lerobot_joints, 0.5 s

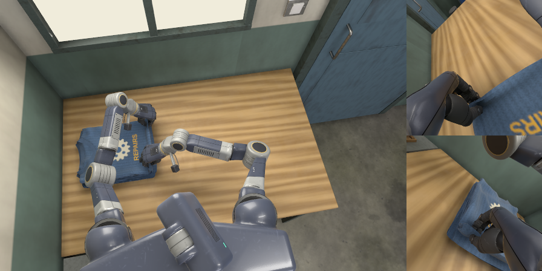R joints 18 61 -84 88 78 -54 -27, 415 105 65, 0 10 -99, 3 99 10, 3, tips 14 49 122, 20 67 125, 5 67 125, -13 62 121, -28 65 109. L joints 12 65 -45 40 69 -86 -73, 613 105 62, 0 11 -99, -3 99 11, 3, tips 15 -33 124, 22 -50 126, 4 -50 127, -13 -48 122, -28 -49 109. Torso joints 520. Base. Camera -5 -27 1314, 38 -8 -92, -17 -98 2
{"right_j1.pos": 18.5, "right_j2.pos": 60.6, "right_j3.pos": -84.5, "right_j4.pos": 87.5, "right_j5.pos": 78.4, "right_j6.pos": -54.2, "right_j7.pos": -26.9, "right_grip.pos": 3, "right_thumb_x.pos": 14.3, "right_thumb_y.pos": 49.5, "right_thumb_z.pos": 121.8, "right_index_x.pos": 20.0, "right_index_y.pos": 67.2, "right_index_z.pos": 125.3, "right_middle_x.pos": 4.7, "right_middle_y.pos": 67.0, "right_middle_z.pos": 124.6, "right_ring_x.pos": -12.7, "right_ring_y.pos": 61.5, "right_ring_z.pos": 120.9, "right_little_x.pos": -27.8, "right_little_y.pos": 64.7, "right_little_z.pos": 109.4, "left_j1.pos": 12.5, "left_j2.pos": 65.0, "left_j3.pos": -45.0, "left_j4.pos": 40.0, "left_j5.pos": 69.1, "left_j6.pos": -85.7, "left_j7.pos": -73.3, "left_grip.pos": 3, "left_thumb_x.pos": 15.5, "left_thumb_y.pos": -32.6, "left_thumb_z.pos": 124.0, "left_index_x.pos": 22.0, "left_index_y.pos": -50.4, "left_index_z.pos": 125.7, "left_middle_x.pos": 3.6, "left_middle_y.pos": -50.0, "left_middle_z.pos": 127.4, "left_ring_x.pos": -13.2, "left_ring_y.pos": -47.8, "left_ring_z.pos": 122.3, "left_little_x.pos": -27.6, "left_little_y.pos": -49.1, "left_little_z.pos": 109.2, "t1.pos": 520.1, "forward.pos": 0.0, "left.pos": 0.0, "turn_left.pos": 0.0}

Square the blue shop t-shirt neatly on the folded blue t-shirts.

{"right_j1.pos": 19.1, "right_j2.pos": 61.0, "right_j3.pos": -84.3, "right_j4.pos": 88.2, "right_j5.pos": 78.6, "right_j6.pos": -54.8, "right_j7.pos": -26.7, "right_grip.pos": 49, "right_thumb_x.pos": 15.4, "right_thumb_y.pos": 13.8, "right_thumb_z.pos": 124.9, "right_index_x.pos": 21.2, "right_index_y.pos": 82.2, "right_index_z.pos": 125.7, "right_middle_x.pos": 3.6, "right_middle_y.pos": 83.6, "right_middle_z.pos": 125.6, "right_ring_x.pos": -12.4, "right_ring_y.pos": 80.6, "right_ring_z.pos": 122.2, "right_little_x.pos": -28.2, "right_little_y.pos": 83.4, "right_little_z.pos": 109.6, "left_j1.pos": 12.2, "left_j2.pos": 65.2, "left_j3.pos": -44.9, "left_j4.pos": 40.5, "left_j5.pos": 69.1, "left_j6.pos": -86.0, "left_j7.pos": -72.5, "left_grip.pos": 49, "left_thumb_x.pos": 15.1, "left_thumb_y.pos": -12.2, "left_thumb_z.pos": 124.7, "left_index_x.pos": 21.8, "left_index_y.pos": -81.1, "left_index_z.pos": 126.4, "left_middle_x.pos": 3.6, "left_middle_y.pos": -82.1, "left_middle_z.pos": 127.5, "left_ring_x.pos": -14.4, "left_ring_y.pos": -82.9, "left_ring_z.pos": 123.1, "left_little_x.pos": -29.4, "left_little_y.pos": -81.3, "left_little_z.pos": 110.6, "t1.pos": 520.0, "forward.pos": 0.0, "left.pos": -0.1, "turn_left.pos": 0.0}
